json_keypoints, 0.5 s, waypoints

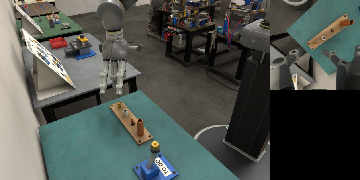R 659 -317 155, 3 3 -100, 76 64 4, 67, tips 0 -54 176, 30 125 157, 0 36 178, -30 125 157. Camera 1031 270 561, -50 -66 -55, -77 63 -6
{"arm": {"points": [656.2, -321.1, 275.0, 626.0, -345.6, 153.4, 692.8, -289.3, 156.9], "thumb": [0.0, -54.4, 175.8], "index": [30.3, 124.9, 156.5], "middle": [0.0, 36.3, 178.1], "ring": [-30.3, 124.9, 156.5]}}

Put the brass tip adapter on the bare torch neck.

{"arm": {"points": [663.8, -328.6, 211.8, 645.6, -336.8, 90.4, 695.3, -315.3, 93.7], "thumb": [0.0, -32.9, 175.9], "index": [30.3, 124.8, 156.6], "middle": [0.0, 23.4, 178.1], "ring": [-30.3, 124.8, 156.6]}}
